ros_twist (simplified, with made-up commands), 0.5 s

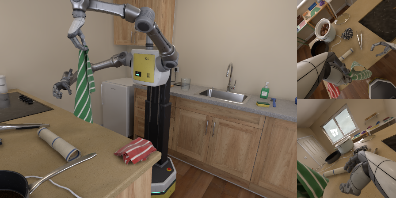R 671 -210 1090, 8 91 -40, 100 -8 0, 42, tips 14 21 134, 25 80 135, 6 80 136, -11 81 132. L 653 4 1383, -53 4 -85, -84 5 53, 0, tips 17 -43 136, 26 -55 136, 6 -52 136, -11 -52 132. Base. Camera 1231 890 1400, -77 -58 -28, -61 79 4

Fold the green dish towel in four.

right_twist: {linear: {x: 0.007, y: 0.016, z: -0.006}, angular: {x: 0.15, y: -0.01, z: -0.04}}
right_gripper: {position: 0.043}
right_thumb: {thumb_x: 0.000, thumb_y: 0.000, thumb_z: 0.000}
right_index: {index_x: 0.000, index_y: 0.000, index_z: 0.000}
right_middle: {middle_x: 0.000, middle_y: 0.000, middle_z: 0.000}
right_ring: {ring_x: 0.000, ring_y: 0.000, ring_z: 0.000}
left_twist: {linear: {x: -0.001, y: 0.001, z: 0.017}, angular: {x: 0.00, y: -0.02, z: 0.57}}
left_gripper: {position: 0.001}
left_thumb: {thumb_x: 0.000, thumb_y: 0.000, thumb_z: -0.002}
left_index: {index_x: 0.000, index_y: 0.000, index_z: 0.000}
left_middle: {middle_x: 0.000, middle_y: 0.000, middle_z: 0.000}
left_ring: {ring_x: 0.000, ring_y: 0.000, ring_z: 0.000}
cmd_vel: {linear: {x: 0.000, y: 0.000}, angular: {z: 0.000}}
